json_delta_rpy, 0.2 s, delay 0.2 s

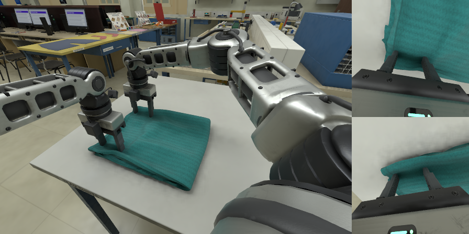R 556 -300 827, 0 0 -100, -90 -44 0, 62. L 473 -130 828, 0 0 -100, -90 -44 0, 60. Base. Head -43 37. Camera 103 -59 1175, 58 -54 -60, -68 -73 0

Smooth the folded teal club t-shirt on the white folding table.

{"right": {"position": {"x": -0.1, "y": 0.0, "z": -2.4}}, "left": {"position": {"x": 0.0, "y": 0.0, "z": -1.4}}}
